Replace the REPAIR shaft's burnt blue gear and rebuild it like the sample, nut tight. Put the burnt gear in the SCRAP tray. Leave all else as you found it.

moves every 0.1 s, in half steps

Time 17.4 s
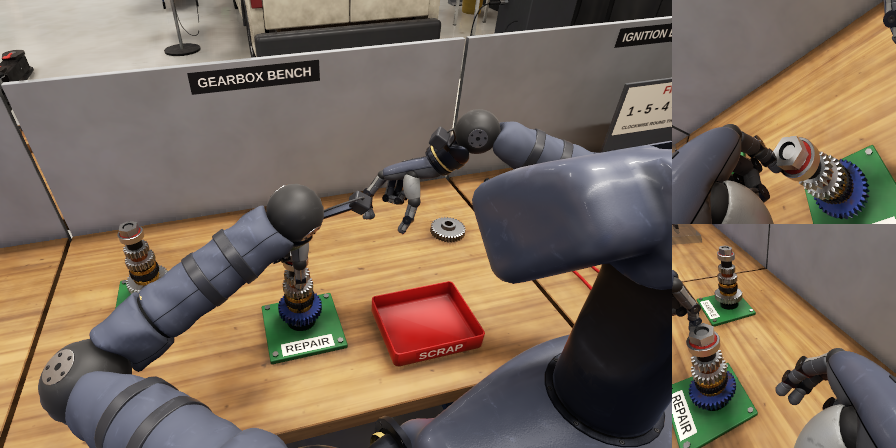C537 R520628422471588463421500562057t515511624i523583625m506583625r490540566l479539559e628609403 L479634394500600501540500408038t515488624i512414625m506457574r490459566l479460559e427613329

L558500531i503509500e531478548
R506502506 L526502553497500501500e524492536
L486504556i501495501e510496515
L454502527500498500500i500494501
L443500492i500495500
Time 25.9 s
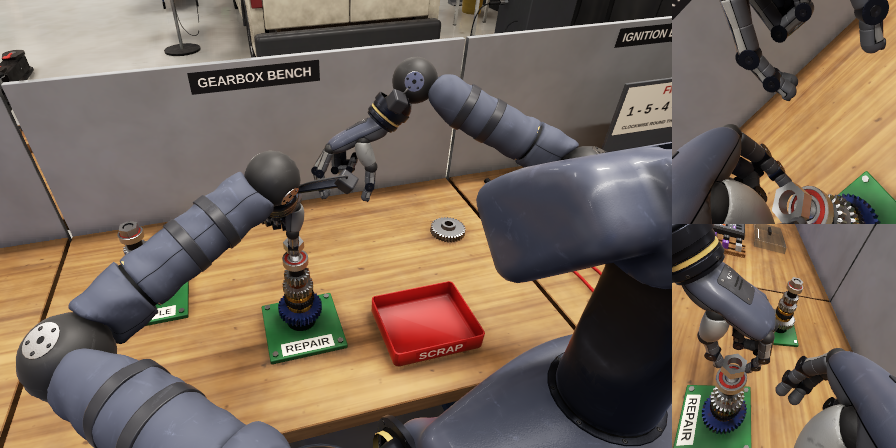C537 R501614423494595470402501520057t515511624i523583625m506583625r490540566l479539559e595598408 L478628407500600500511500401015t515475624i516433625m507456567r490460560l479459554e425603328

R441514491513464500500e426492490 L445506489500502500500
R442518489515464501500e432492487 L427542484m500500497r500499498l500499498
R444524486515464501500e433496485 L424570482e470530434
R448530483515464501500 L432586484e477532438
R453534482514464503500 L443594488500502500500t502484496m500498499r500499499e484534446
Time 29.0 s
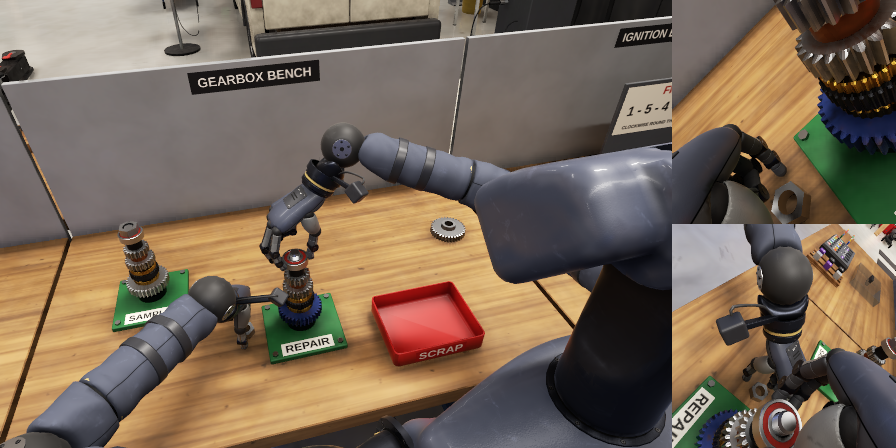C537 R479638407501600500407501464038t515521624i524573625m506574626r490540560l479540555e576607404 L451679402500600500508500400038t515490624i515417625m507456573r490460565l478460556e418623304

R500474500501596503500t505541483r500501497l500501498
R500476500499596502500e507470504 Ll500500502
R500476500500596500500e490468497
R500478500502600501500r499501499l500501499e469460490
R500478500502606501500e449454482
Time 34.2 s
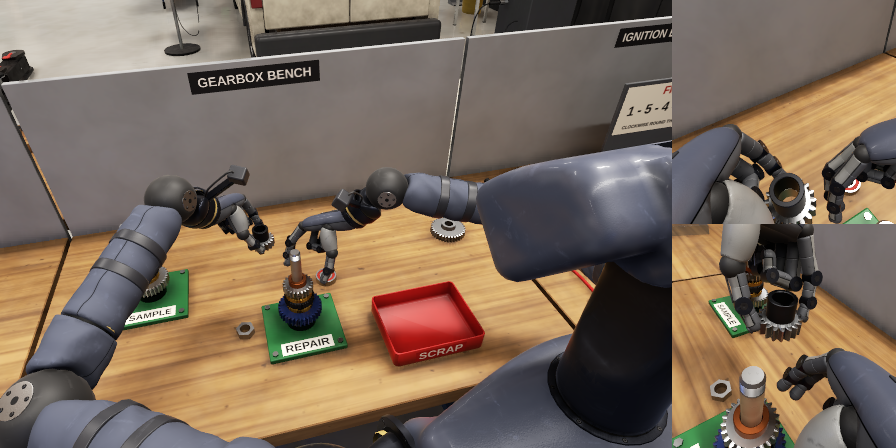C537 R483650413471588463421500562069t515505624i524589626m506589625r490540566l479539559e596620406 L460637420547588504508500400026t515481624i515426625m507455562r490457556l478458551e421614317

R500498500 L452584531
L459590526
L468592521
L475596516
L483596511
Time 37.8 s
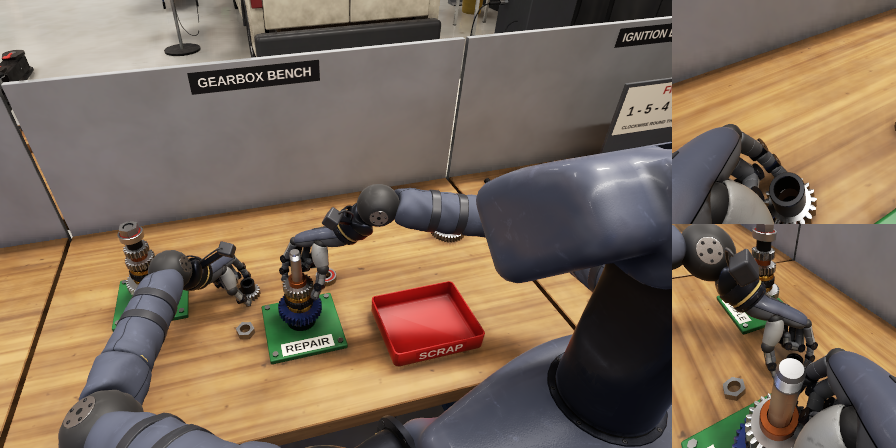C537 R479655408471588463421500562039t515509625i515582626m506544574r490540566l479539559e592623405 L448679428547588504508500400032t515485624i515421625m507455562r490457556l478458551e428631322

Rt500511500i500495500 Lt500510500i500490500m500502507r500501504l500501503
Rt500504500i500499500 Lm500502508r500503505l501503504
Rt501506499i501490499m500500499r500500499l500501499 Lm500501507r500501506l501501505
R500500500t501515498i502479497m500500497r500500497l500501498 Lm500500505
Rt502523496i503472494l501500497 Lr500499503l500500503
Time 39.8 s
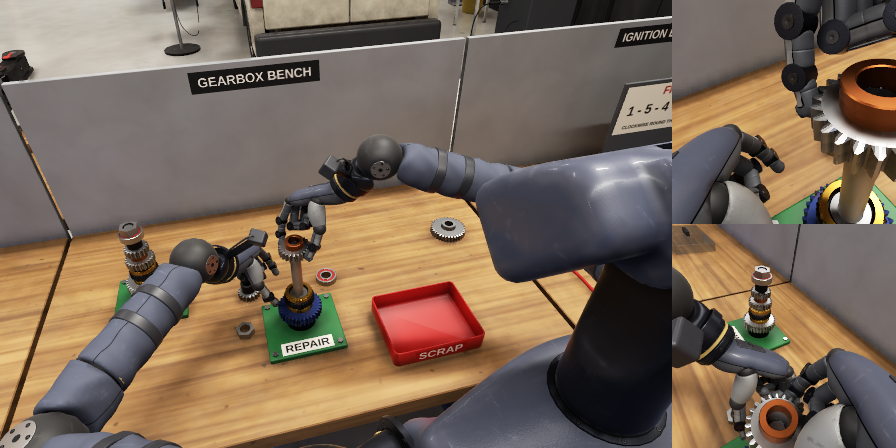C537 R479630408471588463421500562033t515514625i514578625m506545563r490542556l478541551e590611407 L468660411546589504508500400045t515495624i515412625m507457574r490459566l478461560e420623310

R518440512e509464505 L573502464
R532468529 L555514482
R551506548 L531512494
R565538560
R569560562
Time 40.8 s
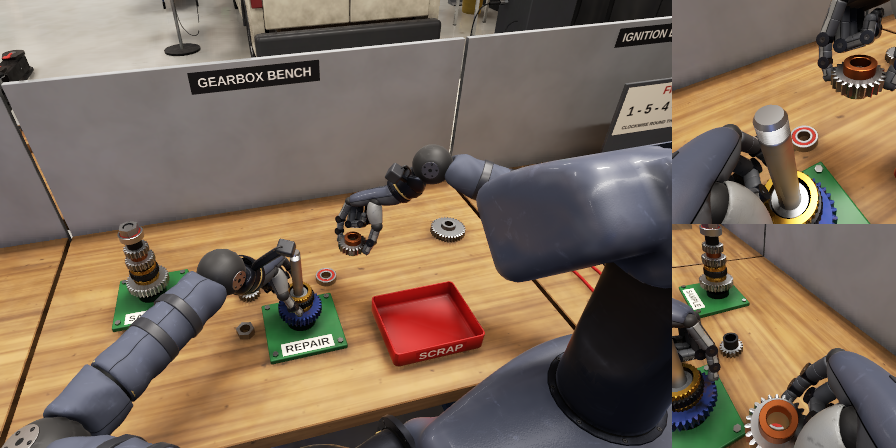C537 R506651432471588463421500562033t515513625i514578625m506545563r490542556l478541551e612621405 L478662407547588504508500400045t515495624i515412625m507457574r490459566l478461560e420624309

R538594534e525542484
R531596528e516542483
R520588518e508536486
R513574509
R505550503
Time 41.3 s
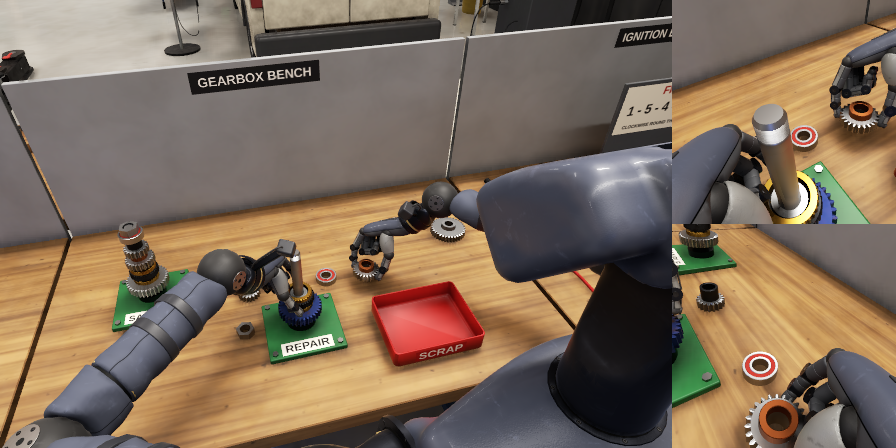C537 R513675437471588463421500562033t515513625i514578625m506545563r490542556l478541551e615631401 L478662407547588504508500400045t515495624i515412625m507457574r490459566l478461560e420625309

R500528500
hold
R500500500
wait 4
R501496498
hold
Rt501527494r499501500
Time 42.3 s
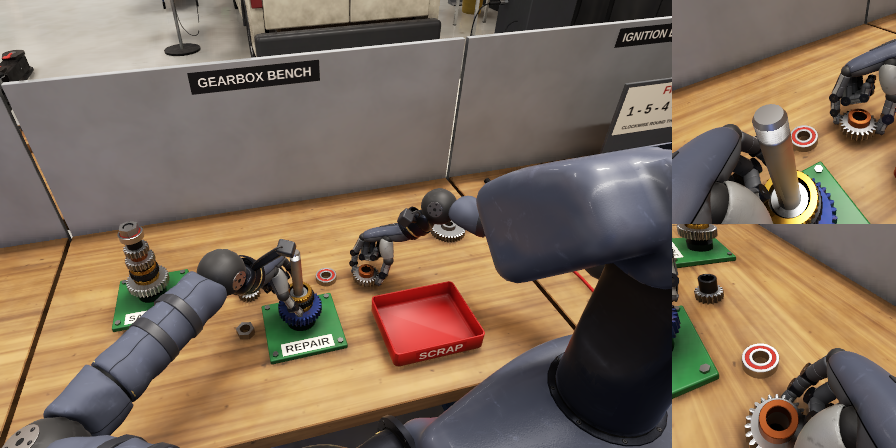C537 R513677437471588463421500562033t515513625i514578625m506545563r490542556l478541551e615633400 L478662407547588504508500400045t515495624i515412625m507457574r490459566l478461560e420624309

R500496500
hold
hold
R501498498t502522496i504475495
Rt501515499i502487500m500500501
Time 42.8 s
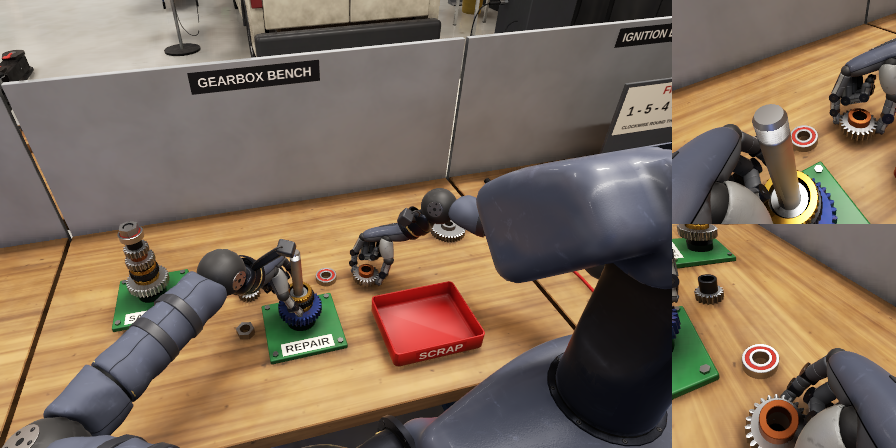C537 R513677437471588463421500562033t514513624i515578625m506545563r490543556l478541551e615633400 L478662407547588504508500400045t515495624i515412625m507457574r490459566l478461560e420624309

Rt502500502i501504502m500499505r500499502l500500501
R500498500t502484501i500520500m500499508r500500504l500500503
Rt501477499i500523498m500501507r500499505l501498506
Rt501480497m500500506r500498507l500499504
Rt500488497i500509497
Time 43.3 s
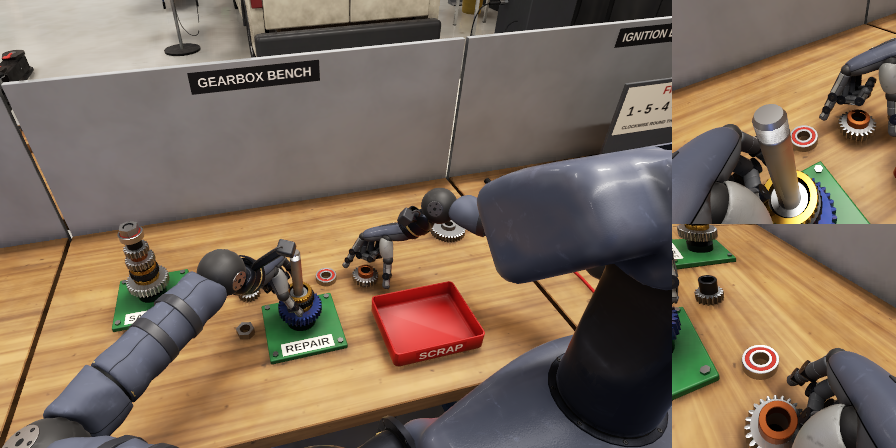C537 R513677437471588463421500562067t515491624i515602625m506544573r490541564l478540556e615633400 L478662407547588504508500400045t515495624i515412625m507457574r490459566l478461560e420624309

Rl500500502
Rr500500502
Ri500501500
Rl501500501
hold
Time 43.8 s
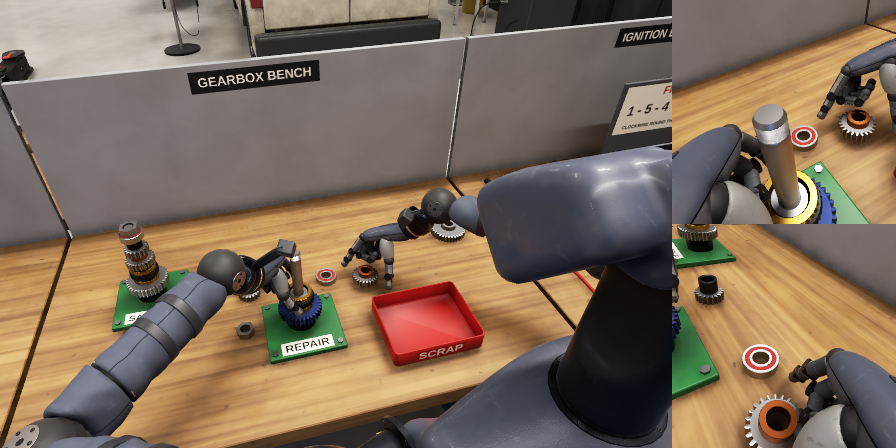C537 R513677437471588463421500562072t515488623i515606623m506544574r490540566l478540558e615633400 L478662407547588504508500400045t515495624i515412625m507457574r490459566l478461560e420624309

hold
R494482494t500511502i500495502l500499501 L502502501t500494500i500507500
R488466489t500516501i500489502 Lt500488500i500513500
R490472490t500516497i500489501 L500502500t500488500i500512500
R495490493t500511492i500488496 Lt500496500i500505500
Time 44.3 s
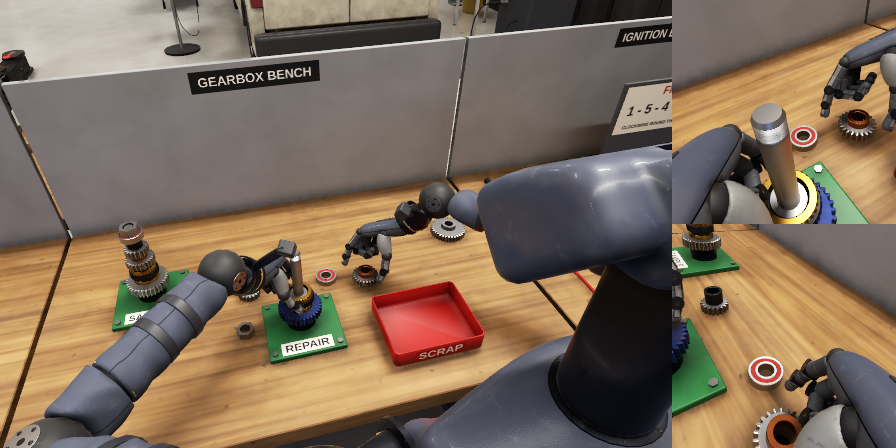C537 R511672435471588463421500562048t515505622i515593625m506544574r490540566l478539559e615631401 L478662407547588504508500400034t515488624i514421625m507457574r490459566l478461560e420625309

R497496496i500490491 Lt500494499i501509499r500500499l500500499
R496496498 Lt501484498i502518497m500500497r500500497l501500497
R496496498t500502498i500498498 Lt502475495i503526494
R496496495t500508497i500495501m500500499r500500499l501500499 Lt502475496m500500497r500500497l501499497
Rt500501497i500499497m500500501l501500500 L500496500t501473495i503527494m500500497r500500497
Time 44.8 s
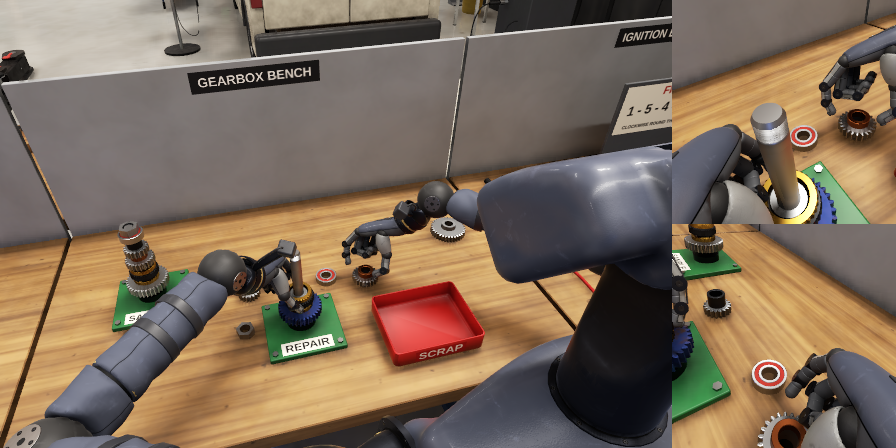C537 R510671435471588463421500562035t515513615i515582619m506544573r490540566l479539559e614631401 L478662407547588504508500400032t515487624i514422625m507457570r490459562l479460556e420625309

R497498496t500504499i500495498m500499500 L500490500m500500497l500500498
R497496496t500509499i501490498m500500497r500500497l500501498 L500474500m500500497r500500497l500500498
R494494494t500498500i500502499m500500501r500500501l500500501 L500456500
R481482481m500500501r500500501l500500501 L501442498t503472495m500500497r500499497l500499498
R465472468m500500502 L499434497
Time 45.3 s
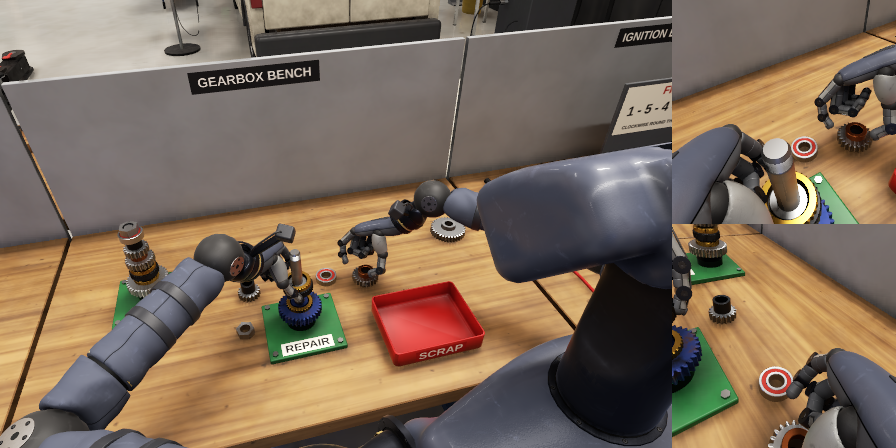C537 R507669432471588463421500562036t515512614i515582615m506543574r490540566l479539559e613630402 L478653407547588504508500400033t514487624i514423625m507457566r490459558l479459553e419622310

R450468453 L498432499
R439470445e466486509 L498434499m500499498r499499498l500499498
R433474439e457486509 L501434498
R431480438 L500432500
R432486436 L500428500e500468513
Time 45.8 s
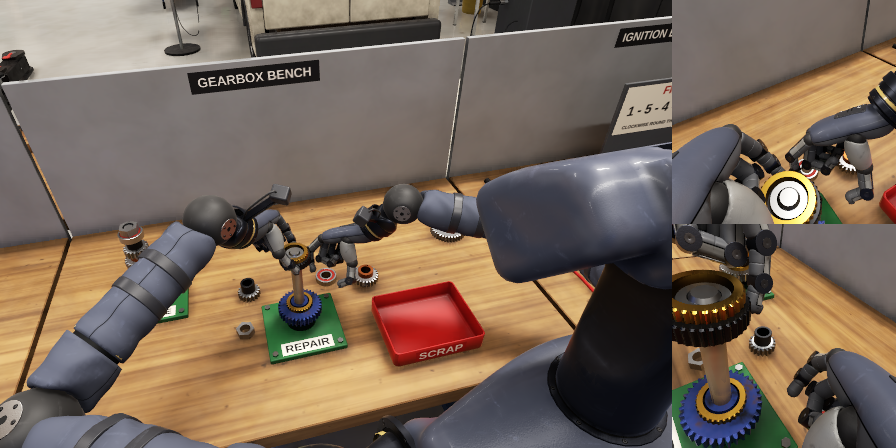C537 R489662417471588463421500562038t515511614i515583615m506544574r490540566l479539559e603627404 L478635407547588504508500400033t515487624i514422625m507456563r490458556l478458551e419615313

R435494440 L497426496e499464511
R444506447 L488442484e493472492
R458518459 L473470470
R476524478 L455508453
R492526494 L443538440
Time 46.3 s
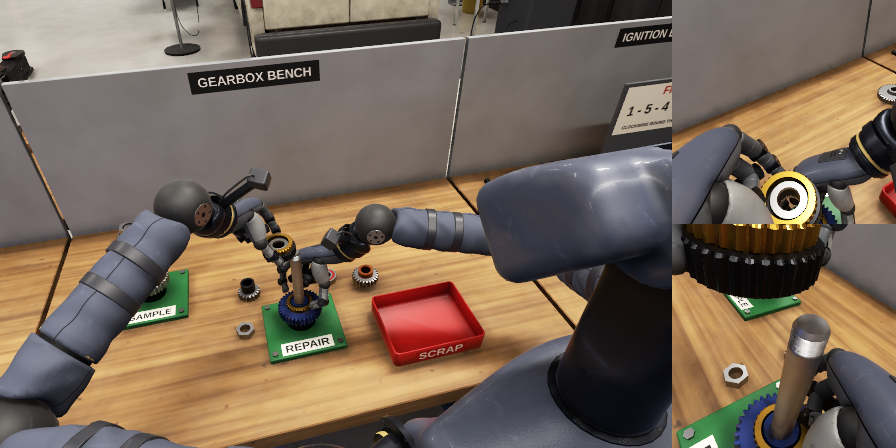C537 R478665407471588463421500562038t515511614i515583615m506544574r490540566l479539559e592629403 L470628400547588504508500400033t515487624i514422625m507456563r490458556l478458551e416610307

R501518498 L442560435
R501506498 L446568439
L451576444
L453580448
L457586454
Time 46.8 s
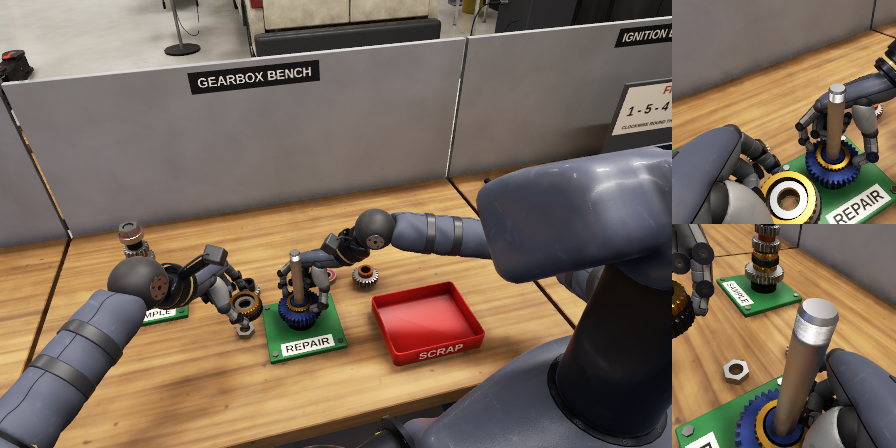C537 R478667407471588463421500562038t515511614i515583615m506544574r490540566l479539559e592631402 L456648385547588504508500400033t515487624i514422625m507456563r490458556l478458551e413613283

L463590460
L469594465t501473495m500499499r500499500
L474594472
L483586482
L492572489e502510501
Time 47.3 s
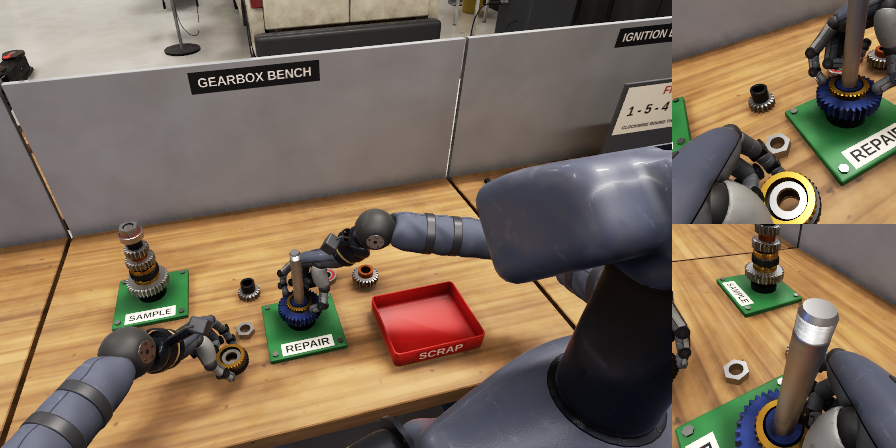C537 R478667407471588463421500562038t515511614i515583615m506544574r490540566l479539559e592631402 L449673377547588504508500400033t514487624i514422625m507455562r490457556l478458551e414616274

L498548495
L500526500
hold
L500500500
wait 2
R500504500t501508493i501492493 L501500498t501486498i502514498
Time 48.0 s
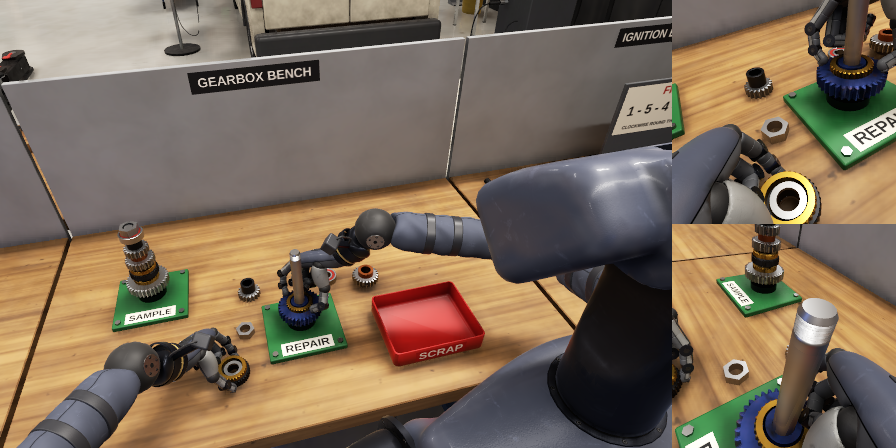C537 R478667407471588463421500562038t515511614i515583615m506544574r490540566l479539559e592631402 L449679377547588504508500400033t514487624i514422625m507455562r490457556l478458551e414617275

R502510501t500502500i500498500 L501502498t500499500i500501500
R503512499t500504499i500496499m500500498r500500498l500500499 Lt500502500i500499500
R503512499t499506500i500495500m500500497r500500497l501500497 Lt500503500i500498500
R501514498i500493498m500500497r500500497 Lt500504500i500497500
Rt499506499m500500497r500500497l501501497 L499500502t500507500i500493500m500501503r500501502l500501501
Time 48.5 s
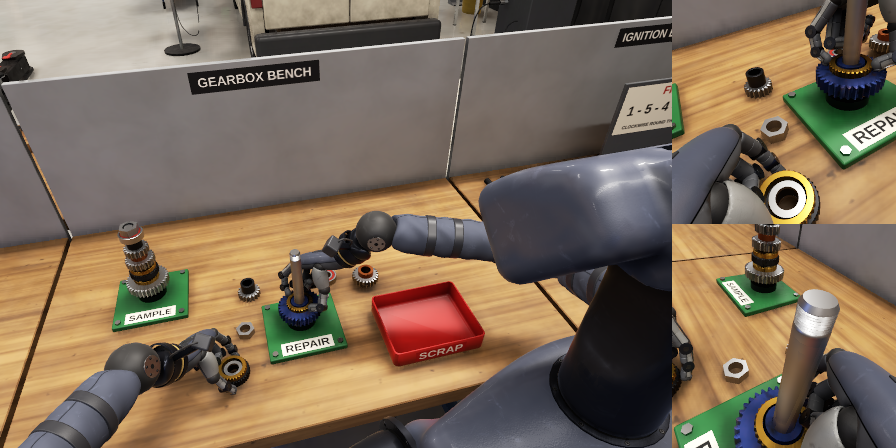C537 R478668407471588463421499562029t516516611i516577612m506544572r490540563l479539557e592632402 L449679377547588504508500400039t514490624i514418625m507455562r490457556l478458551e414617275

Rt499506499m500500497r500500497 L499486502t501508500i501490500m500501506r500503503l501503503
Ri501495499m500500497r500500497l500500498 L499470502t501505500i501493500r500502506l500501504
Rt499506499m500500497r500500497l500500498 L500464500m500500506l500501503
L500466500m500500506r500500503l500499504
R500504500m500500497r500501497l500501498 L499480502r500500502
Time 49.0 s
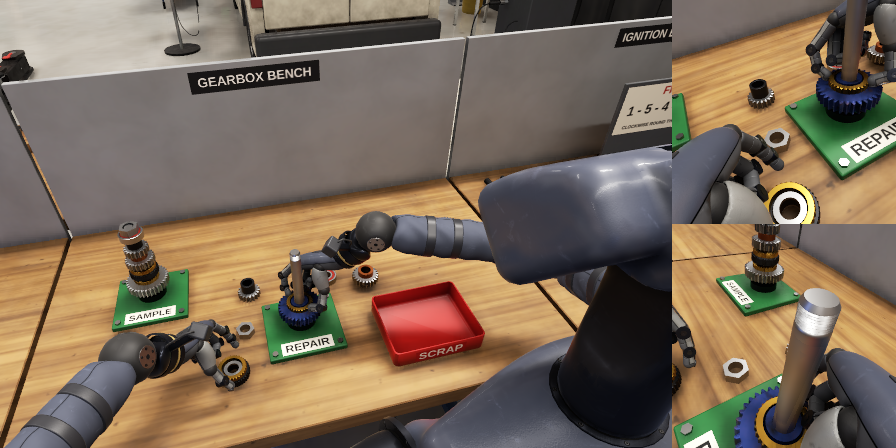C537 R478668407471588463421500562029t517516610i516577611m506544567r490540559l479540554e592632402 L449672377547588504508500400050t515497624i515410625m507456571r490460562l478460556e414615273

R500496500 Lt500499500r500500502
R500488500t499505499i500495499m500500497l500501498 Lr500500502l500500501
R501478498 Lr500500502
R501464498m500501498r500501499l500501499 Lm500501501r500500502
R502450501 Ll501501501
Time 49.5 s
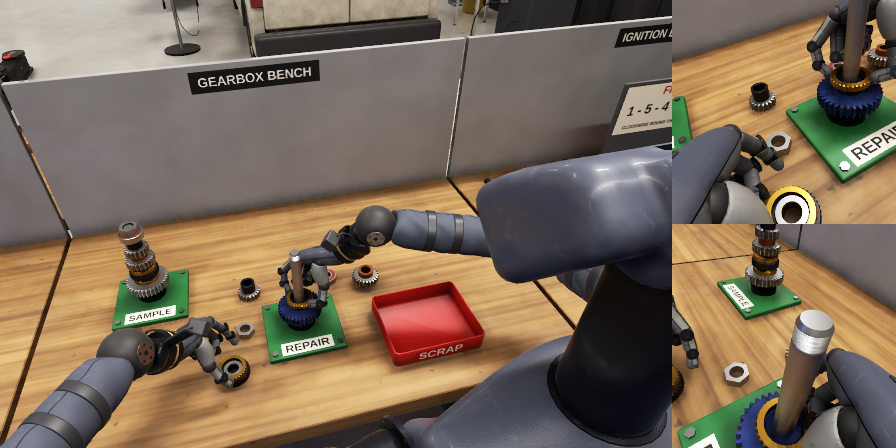C537 R478665406471588463421500562029t515517610i515577611m506544563r490541557l478541551e592630403 L449671377547588504508500400049t515497624i515410625m507456574r490460565l478460558e414615273

R502430501e498460512
R500412500r499502499e497450514
R500404500e493450512 Ll500500501
R501406498e490452510
R501412498e491452509
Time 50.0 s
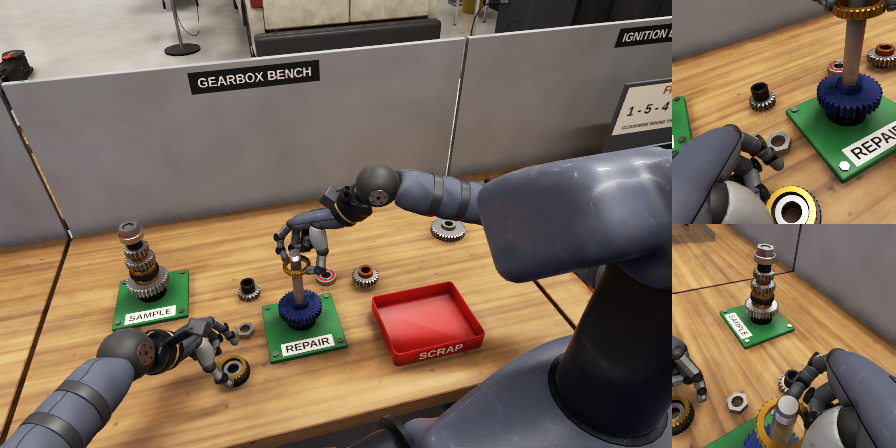C537 R478642407471588463421500562029t515517610i515577611m506545563r489543556l478542551e590618406 L449671377547588504508500400049t515497624i515410625m507457575r490460566l478461560e414615273

R504422502
R520446518500502500500
R542472536500506500500
R566496555500508500500
R581512568500510500500
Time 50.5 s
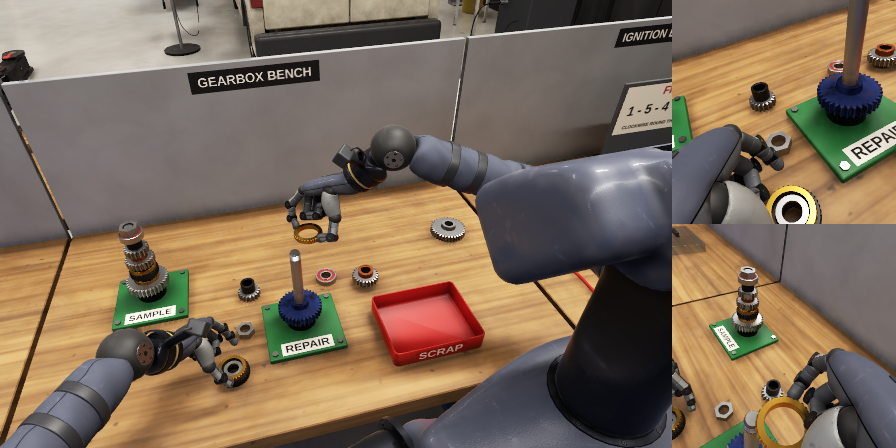C537 R486630414470589465424500565029t515517610i515577611m506545563r489543556l478542551e596612407 L449671377547588504508500400049t515497624i515410625m507457575r490460566l478460560e414615273

R587522571500512500500
R586528569500512500500e579516492
R584532568500514500500e574514489
R583532569500514500500e568512487
R583536569500516500500e565510485
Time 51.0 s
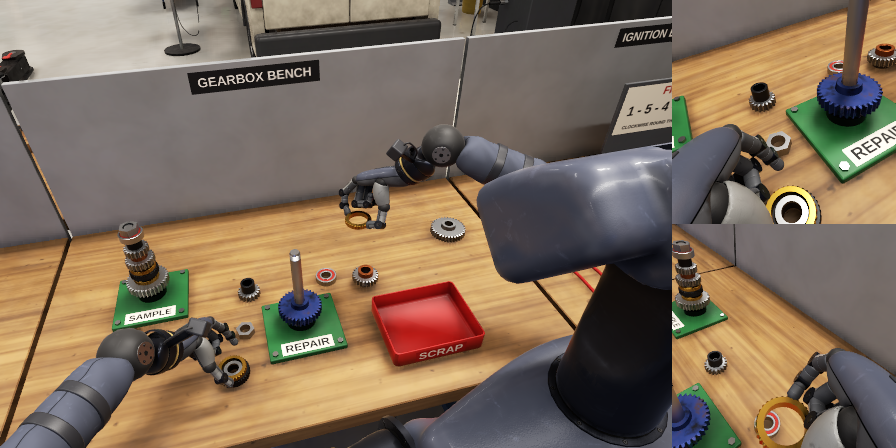C537 R507636431466588468431500573029t515517610i515577611m506545563r489543556l478542551e617616405 L449671377547588504508500400049t515497624i515410625m507457575r490460566l478460560e414615273

R583538569500516500500
R584540568500516500500
R582538567500518500500
R581540566500518500500
R580542567500516500500
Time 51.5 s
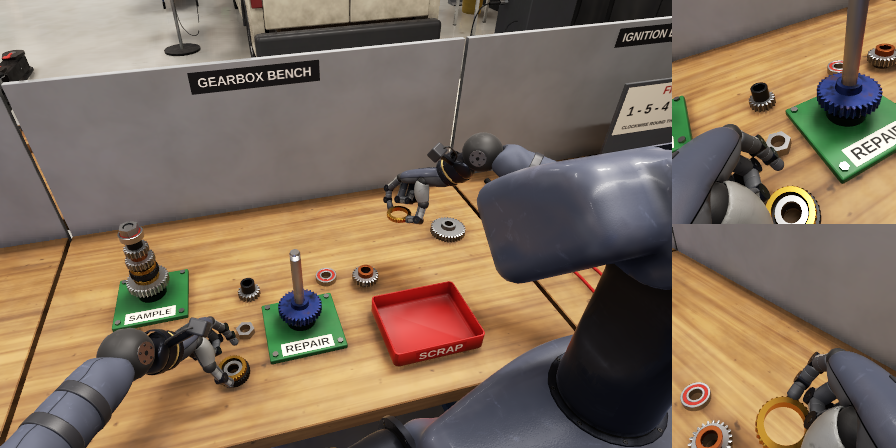C537 R532648451461588474445500583029t515517610i515577611m506545563r489543556l478542551e631620400 L449671377547588504508500400049t515497624i515410625m507457575r490460566l478460560e414615273

R581544566500516500500
R581546566501516498500
R579548565501514498500t502505499e520506488
R577550564500514500500
R577554564500514500500
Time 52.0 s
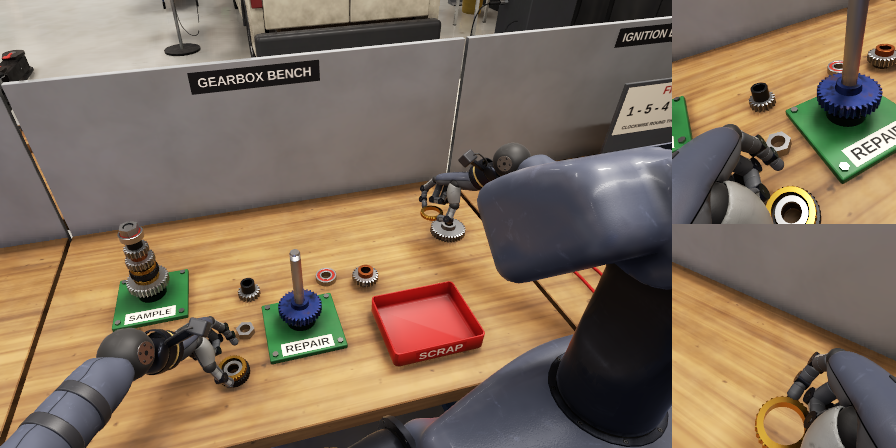C537 R551659467458588479456500590029t516517610i515577611m506545563r489543556l478542551e637623396 L449671377547588504508500400049t515497624i515410625m507457575r490460566l478460560e414615273

R571558558500510500500
R553556544500508500500
R534546530
R516526513
hold
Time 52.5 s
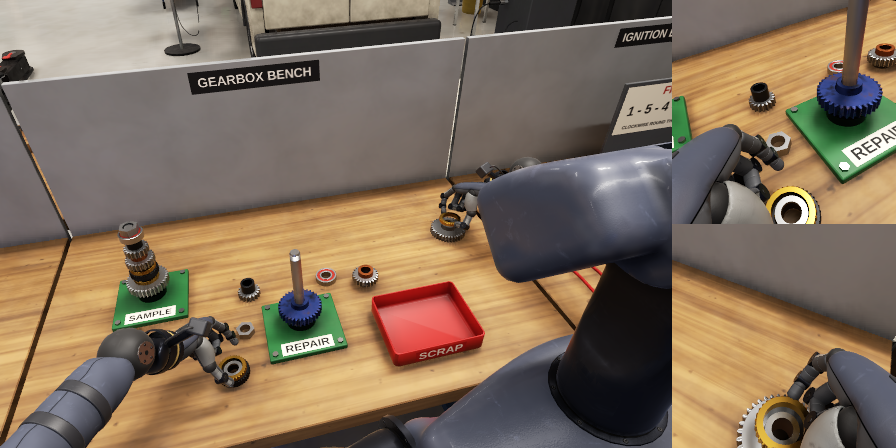C537 R566673479457588482462501593029t517517610i515577611m506545563r489543556l478542551e635628396 L449671377547588504508500400049t515497624i515410625m507457575r490460566l478460560e414615273

R500498500501502498500
R500498500t499505499
hold
R500500500
R499506502
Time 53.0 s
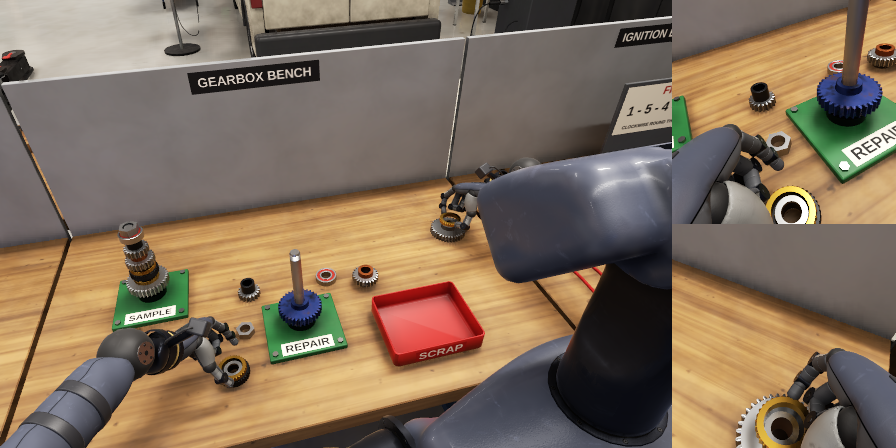C537 R566674479457589483463500593029t516517610i515577611m506545563r489543556l478542551e635628396 L449671377547588504508500400049t515497624i515410625m507457575r490460566l478460560e414615273

R496510503
R497514501
R500514500
R500514500
R500512500
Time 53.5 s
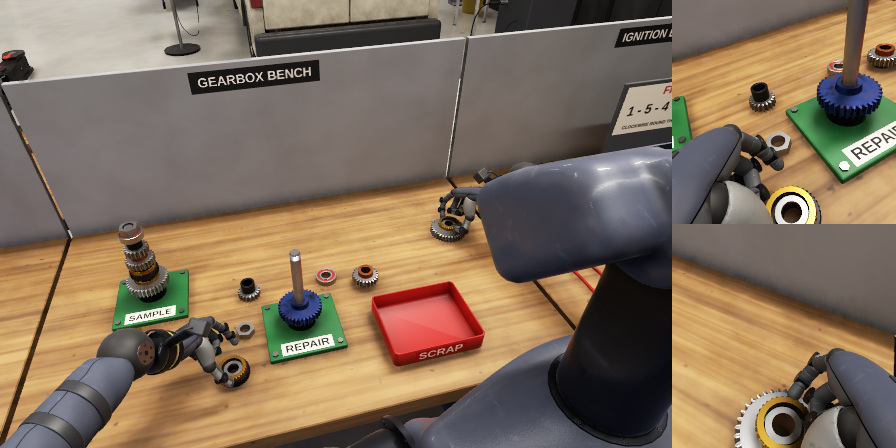C537 R566677480457589482463501593029t516517610i515577611m506545563r489543556l478542551e633629396 L449671377547588504508500400049t515497624i515410625m507457575r490460566l478460560e414615273

hold
hold
hold
R500498500t500503499i500497499
R500496500t500499500i500499500
